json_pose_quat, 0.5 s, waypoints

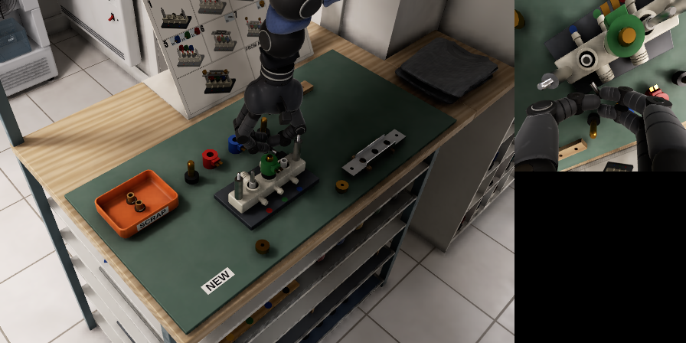R 781 -79 52, 5 1 -100, 60 80 4, 0, tips 0 -11 158, 15 9 160, -15 7 159. Base. Camera 297 534 785, 44 -54 -72, -75 -66 4
{"arm": {"position": [0.781, -0.079, 0.052], "rotation": [0.024, 0.320, 0.947, 0.014], "gripper": 0.000, "thumb": [0.000, -0.011, 0.158], "index": [0.015, 0.009, 0.160], "middle": [-0.015, 0.007, 0.159]}, "base": [0.000, 0.000, 0.000]}

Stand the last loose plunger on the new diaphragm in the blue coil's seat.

{"arm": {"position": [0.786, -0.086, 0.138], "rotation": [0.023, 0.320, 0.947, 0.014], "thumb": [0.000, -0.010, 0.157], "index": [0.015, 0.007, 0.159]}}
